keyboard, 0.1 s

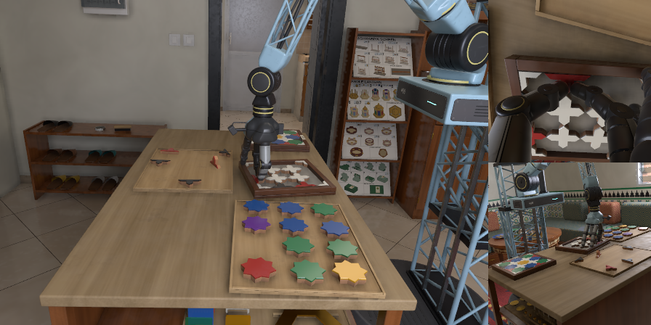R 64 421 1065, 0 100 0, -21 1 98, 1, tips 0 -14 174, 30 105 172, 0 11 176, -30 104 172. Base. Camera 466, 1 34 94, 100 -4 0

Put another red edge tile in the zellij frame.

> z19 thumb 0 -1 0 index 0 4 -3 ring 0 2 -2
